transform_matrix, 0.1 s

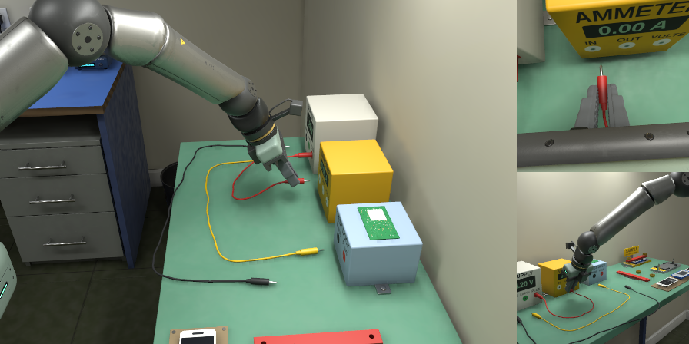R 640 404 52, 50 0 -87, 0 -100 0, 10. Base. Camera 517 -471 624, 5 84 -53, 100 -7 -1
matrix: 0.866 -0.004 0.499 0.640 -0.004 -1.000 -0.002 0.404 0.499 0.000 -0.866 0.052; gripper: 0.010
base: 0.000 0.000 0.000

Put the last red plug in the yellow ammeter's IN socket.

matrix: 0.866 0.004 0.499 0.650 0.004 -1.000 0.002 0.411 0.499 0.000 -0.866 0.051; gripper: 0.000
